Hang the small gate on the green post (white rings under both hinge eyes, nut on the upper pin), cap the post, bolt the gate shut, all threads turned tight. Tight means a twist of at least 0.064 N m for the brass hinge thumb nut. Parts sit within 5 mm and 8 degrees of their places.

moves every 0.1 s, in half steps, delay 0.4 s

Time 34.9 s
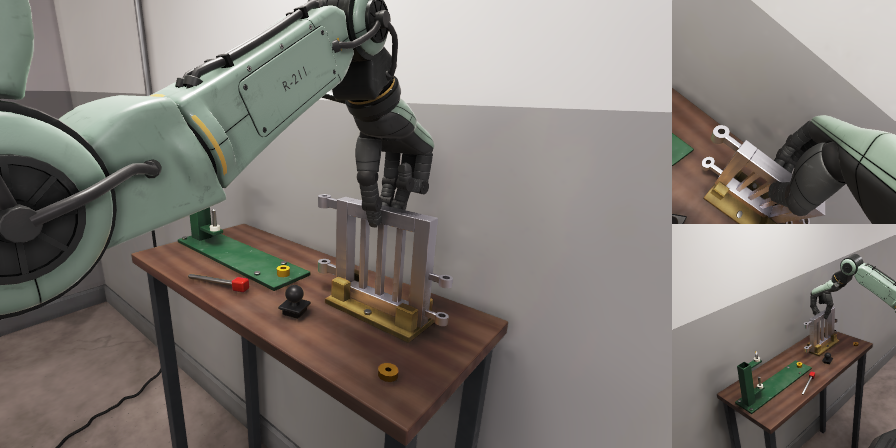C519 R519539389500600500566500575016t521533648i532569650m512568650r486548575e454512299

R498456502r500501497
R489438509
R475434518500500500500
R449454536i495482492r500502499
R424482554500500500500
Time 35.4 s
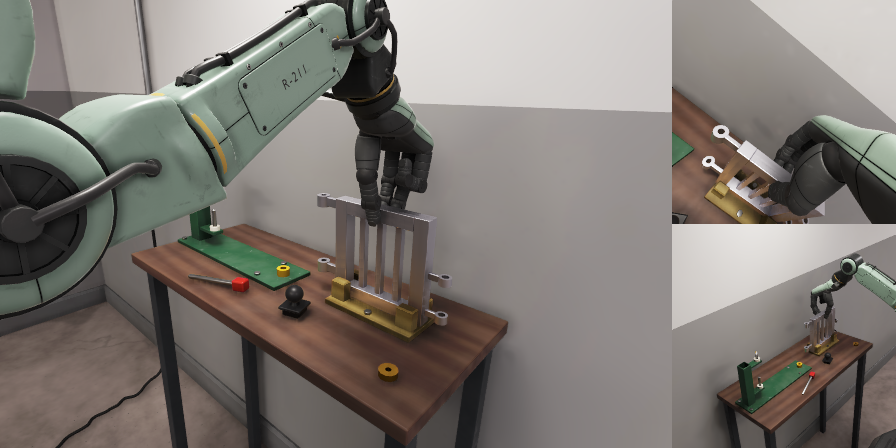C519 R519537388500600500566500575016t521533649i532568650m512568650r486550570e454512299

R415494561
R415494561502502500500
R417492559
R417490561t505540484
R419490563500500502500
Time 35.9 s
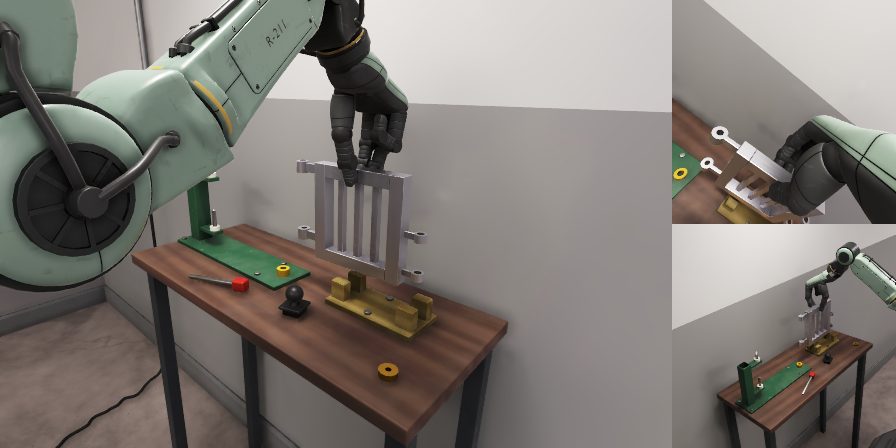C519 R509526396501600500567499575016t521533649i532568650m512568650r486552567e456511305

R421488565500502502500
R421486567
R421486567
R425486562500500504500m494480489
R430490558500502504500
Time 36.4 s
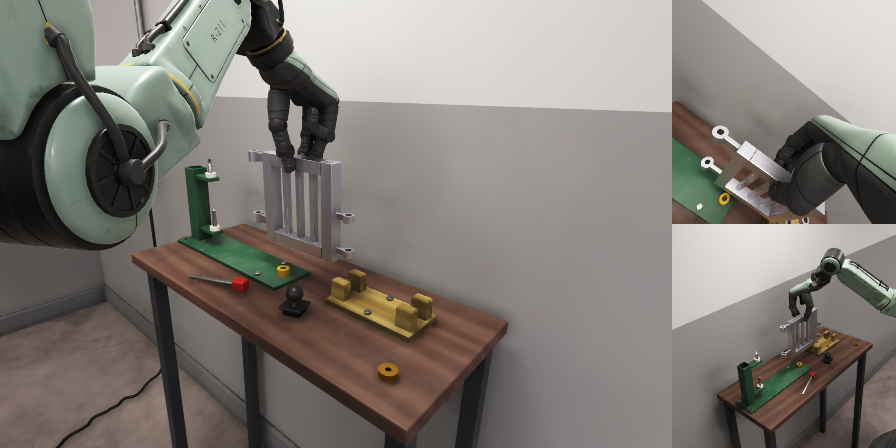C519 R485524414501600501568499574016t521533649i532568650m512568650r486552567e454510315

R451500542
R470510527500500500500
R487508511
hold
hold
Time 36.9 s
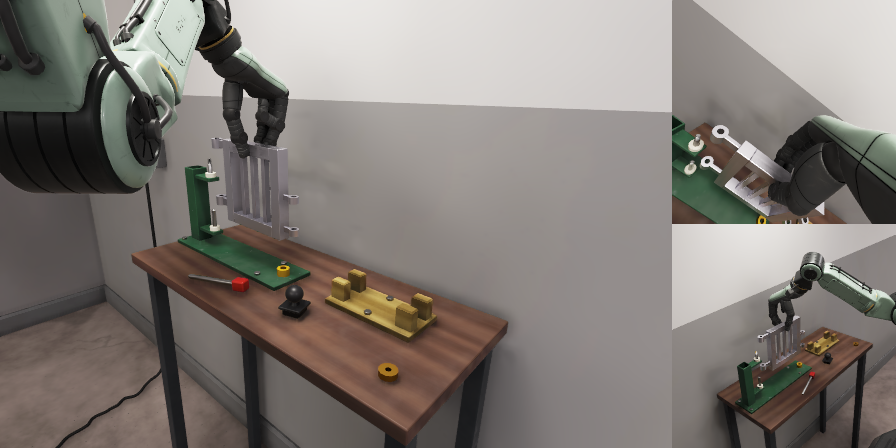C519 R464522432500600500569500572016t521533649i532568650m512568650r486552567e449505331

hold
hold
R500502496498500500500
R500506494494500498500
hold
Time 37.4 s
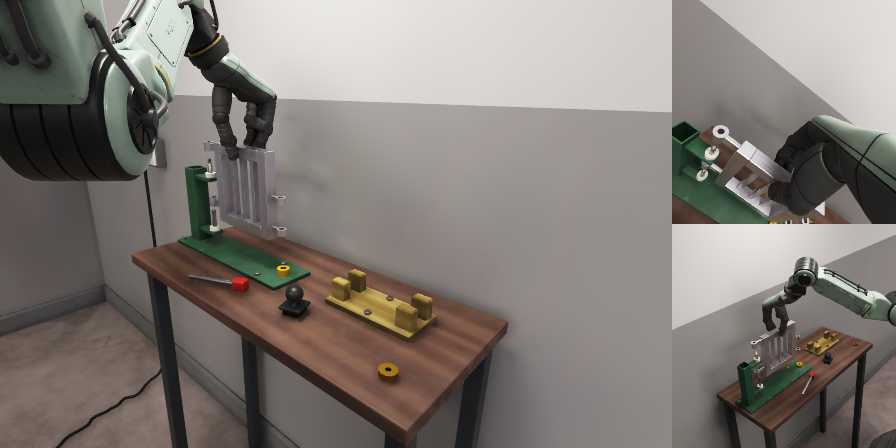C519 R460524436500600500569500572016t521533649i532568650m512568650r486552567e448504334

Rt505540483i496483493m494479488
hold
hold
hold
R498498498500500502500
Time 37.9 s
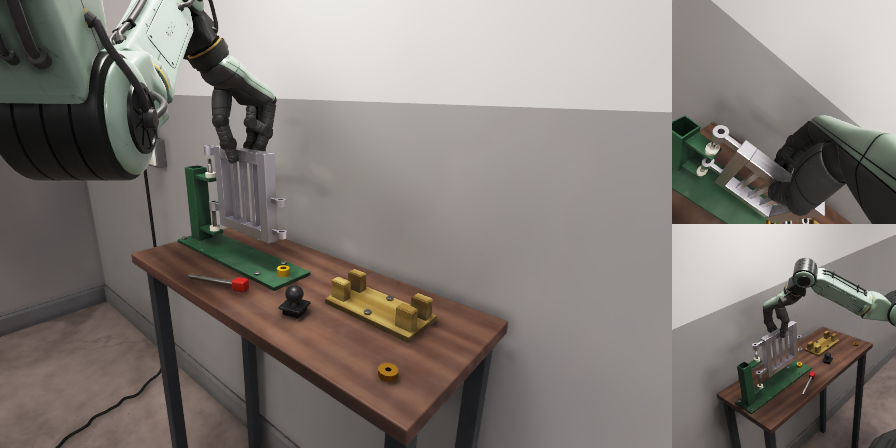C519 R460525435501600497569502572016t521533649i532568650m512568650r486552567e448504334

R498498498502500504500
hold
hold
hold
hold
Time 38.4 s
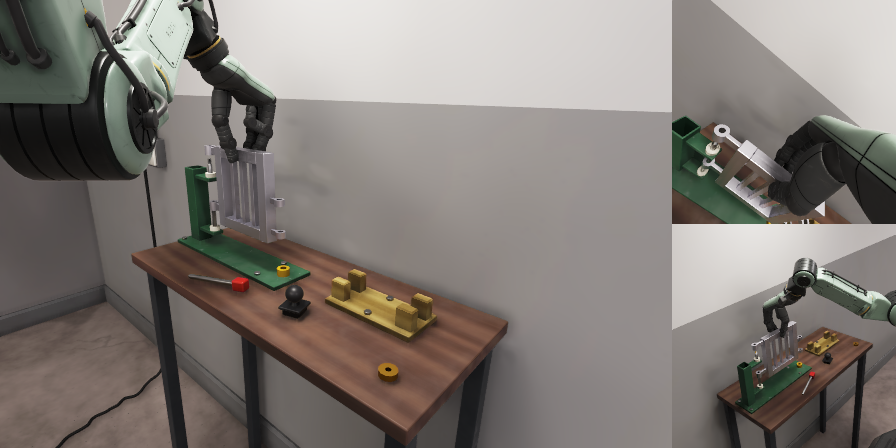C519 R460525435500600497569502572016t522533648i532569650m511568650r486552567e448504334

hold
R500496498
R498496496502500498500
hold
hold
R500496500
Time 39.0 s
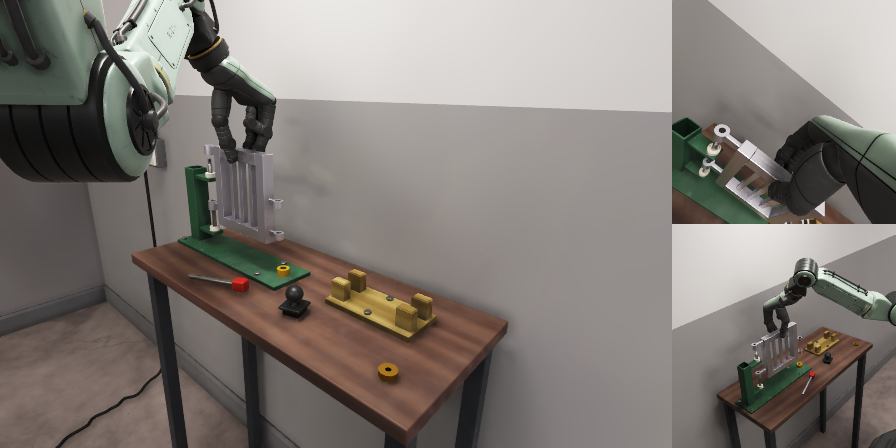C519 R460525435499600498569502572016t522533648i532569650m511568650r486552567e448504333

hold
hold
hold
R500502498
R500506498
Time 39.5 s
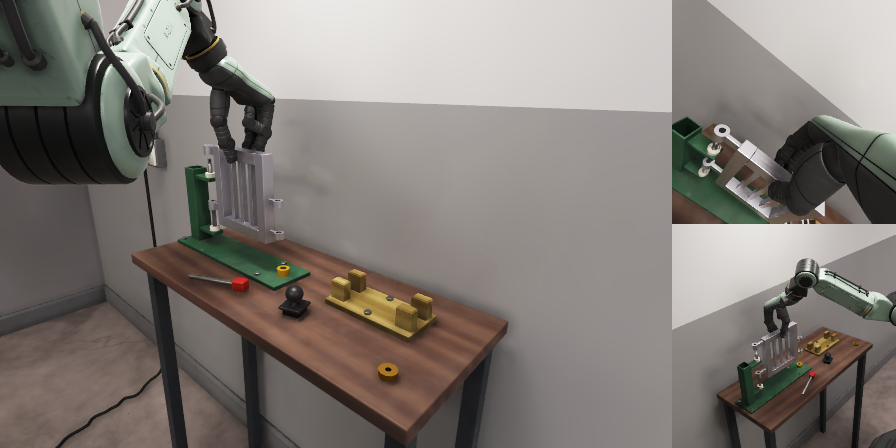C519 R460525435500600499569501572016t522533648i532569650m511568650r486552567e448504333

R500508498
R500508500
R500508500
R500508498
R500508498
R500508500
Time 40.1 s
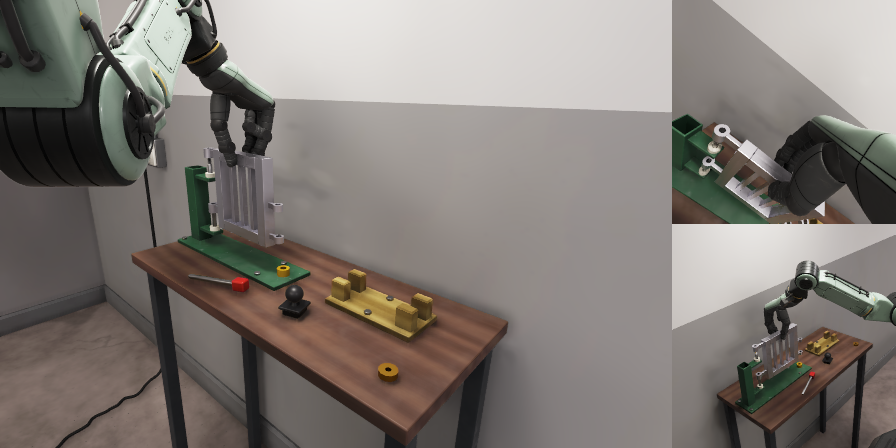C519 R460527435500600499569501572016t522533648i532569650m511568650r486552567e448505332

R500504500
hold
hold
hold
hold
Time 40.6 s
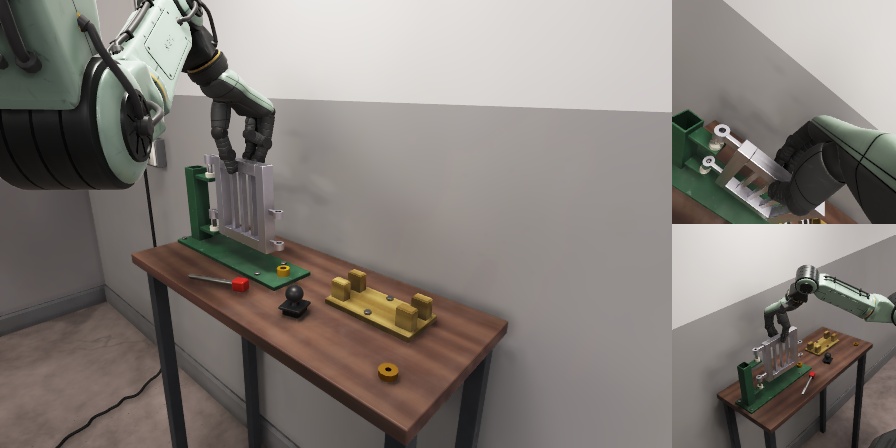C519 R460530435500600499569501572016t522533648i532569650m511568650r486552567e448505331

R502506500500498502500
R502514502500496502500t505540484i496483493m495478487
R504518504500496500500
R502516504500496500500
R502508500m498480489
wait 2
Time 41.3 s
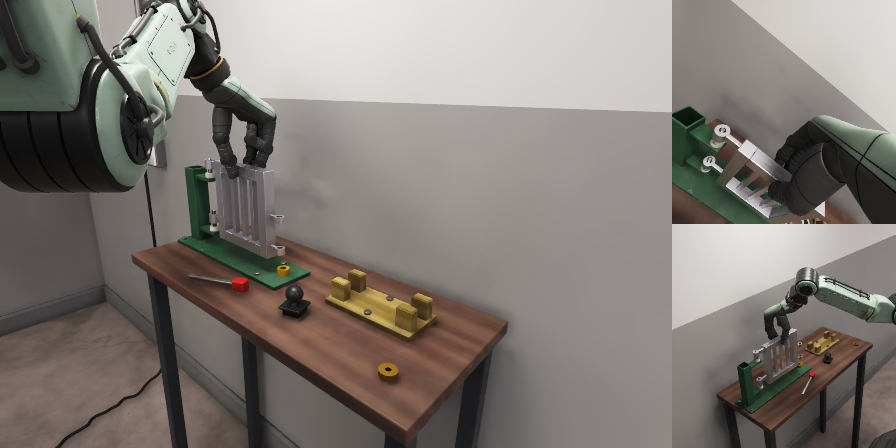C519 R460533435499600499568501574016t522533648i532569650m509568650r486552567e448505330

R500498500i495484493m495478488
hold
R500500500t503530490i496488495m496482490
Rt502511498i500496499m500494498
Rt501500500i501500500m501500500
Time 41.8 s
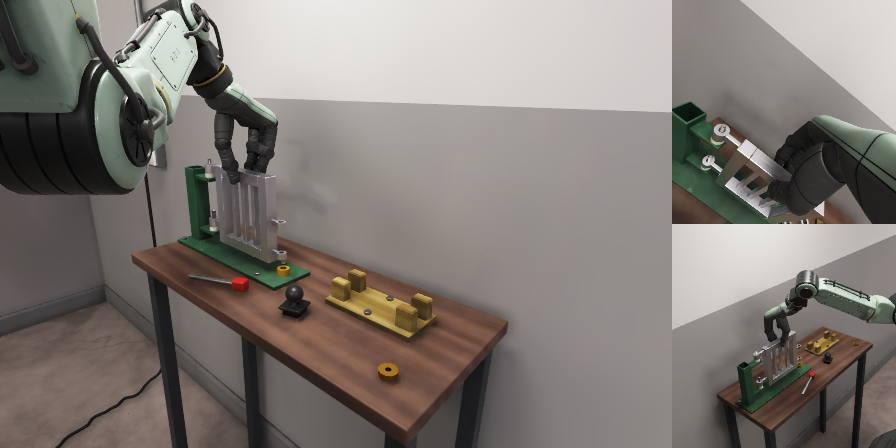C519 R460535435499600499566501575016t523533649i533569650m512568650r486552567e448506329

Rt500500499i501501500m499501500
Rt500500499i501501500
Ri501501500m501501500
Rt500499500i501503500m501503500
Rt500496500i500509500m500509499r500498503
